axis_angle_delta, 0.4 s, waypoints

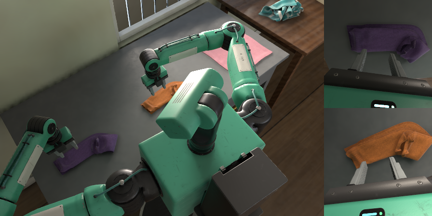R 493 -105 853, -3 -14 -99, 3 -99 14, 54. L 415 372 851, -3 -13 -99, 2 -99 13, 54. Base. Camera -195 271 1842, 49 -28 -83, -52 -86 -2

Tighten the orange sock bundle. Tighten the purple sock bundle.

right position: -0.7 6.6 -2.6; rotation: 0.41 -0.11 0.91 11.5
left position: -0.7 6.9 -2.6; rotation: 0.38 -0.11 0.92 12.6
base: 0.0 0.0 0.0
